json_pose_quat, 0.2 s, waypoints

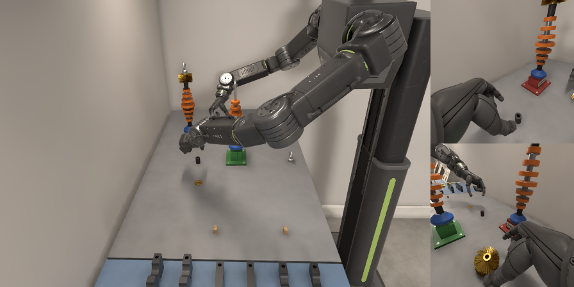R 480 -273 67, -29 49 -82, 87 50 -1, 51, tips 13 -4 104, 13 82 106, 6 37 62, -8 34 56, -18 33 50. L 565 3 99, -19 -55 -82, -95 32 0, 28, tips 13 -11 105, 12 -67 105, 5 -37 62, -8 -34 55, -18 -33 50. Base. Camera 412 975 663, 7 -87 -49, -100 -5 -4
{"right": {"position": [0.480, -0.273, 0.067], "rotation": [0.262, -0.479, -0.825, -0.147], "gripper": 0.051, "thumb": [0.013, -0.004, 0.104], "index": [0.013, 0.082, 0.106], "middle": [0.006, 0.037, 0.062], "ring": [-0.008, 0.034, 0.056], "little": [-0.018, 0.033, 0.050]}, "left": {"position": [0.565, 0.003, 0.099], "rotation": [0.246, 0.554, -0.775, 0.176], "gripper": 0.028, "thumb": [0.013, -0.011, 0.105], "index": [0.012, -0.067, 0.105], "middle": [0.005, -0.037, 0.062], "ring": [-0.008, -0.034, 0.055], "little": [-0.018, -0.033, 0.050]}, "base": [0.000, 0.000, 0.000]}

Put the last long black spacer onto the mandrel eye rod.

{"right": {"rotation": [0.263, -0.478, -0.825, -0.148], "thumb": [0.013, -0.005, 0.105], "middle": [0.006, 0.037, 0.061], "ring": [-0.008, 0.034, 0.055]}, "left": {"position": [0.574, -0.008, 0.060], "rotation": [0.236, 0.576, -0.760, 0.184], "little": [-0.017, -0.033, 0.050]}}
